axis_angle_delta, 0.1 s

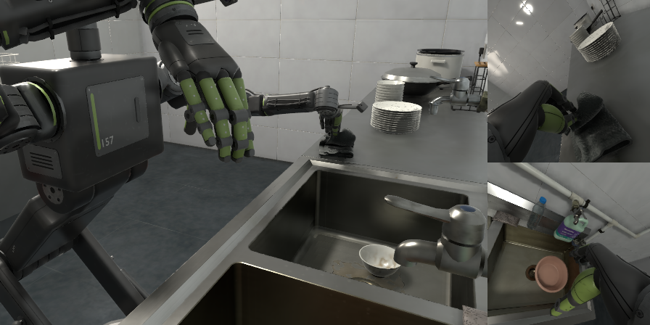R 460 -207 1109, 0 0 -100, 91 -42 0, 96, tips 15 -12 123, 21 106 124, 4 106 125, -13 107 122, -28 104 102. L 396 685 874, -5 39 -92, 12 -91 -39, 0, tips 16 -39 124, 22 -54 127, 2 -49 126, -13 -47 121, -28 -49 110. Camera 702 -600 1248, -43 83 -35, 89 45 -1

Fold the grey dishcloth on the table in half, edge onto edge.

right position: 0.0 0.0 0.0; rotation: 0.89 -0.14 -0.43 0.1
left position: -0.2 -0.6 -0.6; rotation: 0.50 0.32 0.80 1.2; thumb: 0.5 -4.1 -2.5; index: -0.4 2.9 -1.5; middle: 0.4 1.2 -0.7; little: 0.0 0.0 0.0
